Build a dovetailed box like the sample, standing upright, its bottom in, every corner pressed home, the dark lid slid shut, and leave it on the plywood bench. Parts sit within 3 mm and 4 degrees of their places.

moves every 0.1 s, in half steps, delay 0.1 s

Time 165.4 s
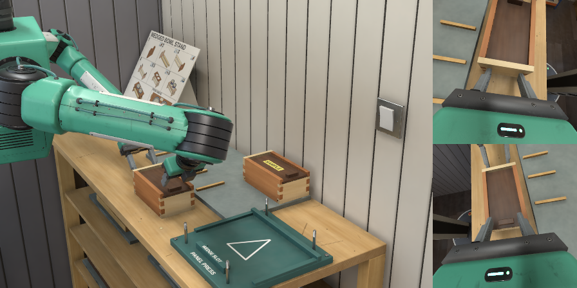C522 R460685647465574558587501550055e486606531 L436699689533575442413499450060e353612769

R521416457 L475432538
R518430460500500500508 L475412538500500500517
R515450469 L478412533
R510466480e493484481 L482424527500500500503
R505484490e499486496 L488444519
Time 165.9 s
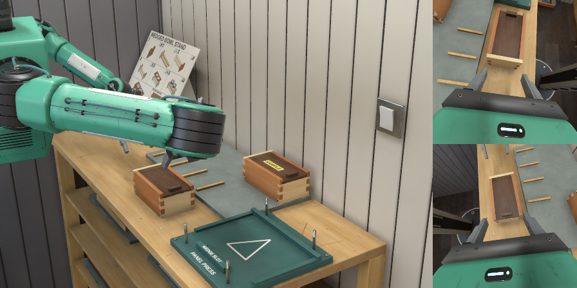C522 R465667638466574558587501550080e482597518 L430680698533575442414499450080e338603771

Re500498500 L492460513
L496480506
hold
R499498498
hold
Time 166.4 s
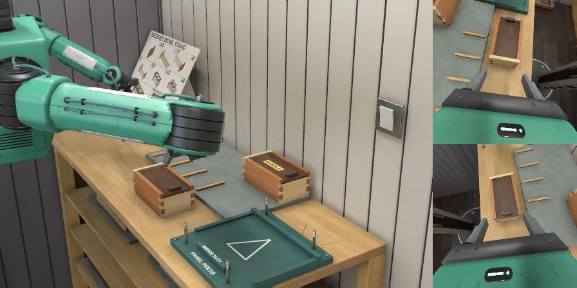C522 R465666637466574558587501550080e482596516 L428673701533575442414499450080e332599770

hold
hold
hold
hold
hold
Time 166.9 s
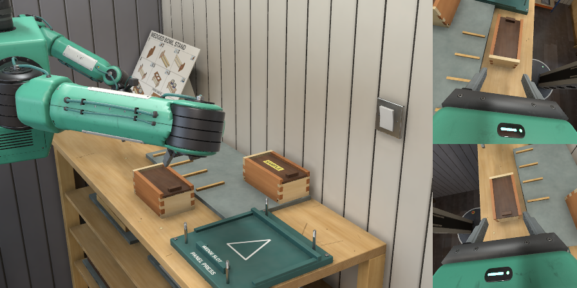C522 R465666637466574558587501550080e482596516 L428673701533575442414499450080e332599770

done
